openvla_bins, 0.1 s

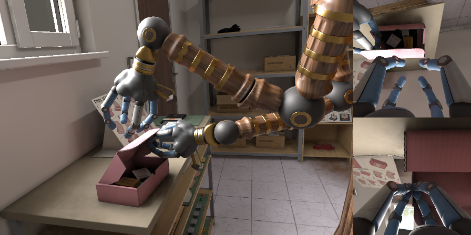R -88 94 996, -89 16 43, -45 -48 -75, 3, tips 0 -11 177, 11 0 177, 0 12 177, -10 0 177. L -151 24 809, -32 85 42, 31 52 -80, 57, tips 0 39 179, 38 0 179, 0 -38 179, -38 0 179. Base. Camera 454, -8 -96 -25

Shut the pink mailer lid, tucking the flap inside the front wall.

128 128 128 128 128 128 0 128 128 128 128 128 128 128 128 128 128 128 128 126 129 138 121 130 119 75 128 128 128 128 128 128 128 128 128 128 128 128 128 128 128
